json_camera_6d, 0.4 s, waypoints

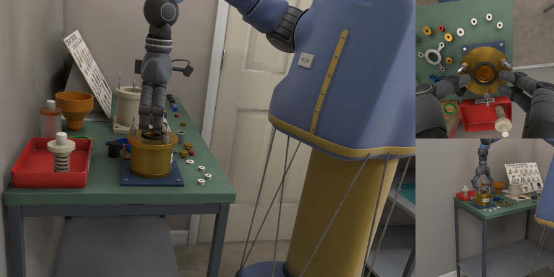R -134 -33 868, -12 93 33, 6 34 -94, 54, tips 0 -40 167, 15 37 164, -15 37 164. Camera 400, 13 -94 -33
{"arm": {"position": [-0.134, -0.033, 0.868], "rotation": [0.991, 0.096, 0.098, 0.059, 0.341, -0.938], "gripper": 0.054, "thumb": [0.000, -0.040, 0.167], "index": [0.015, 0.037, 0.164], "middle": [-0.015, 0.037, 0.164]}}

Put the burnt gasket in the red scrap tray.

{"arm": {"position": [-0.136, -0.012, 0.876], "rotation": [0.991, 0.096, 0.098, 0.060, 0.341, -0.938], "gripper": 0.055, "thumb": [0.000, -0.039, 0.163], "index": [0.015, 0.038, 0.164], "middle": [-0.015, 0.038, 0.164]}}
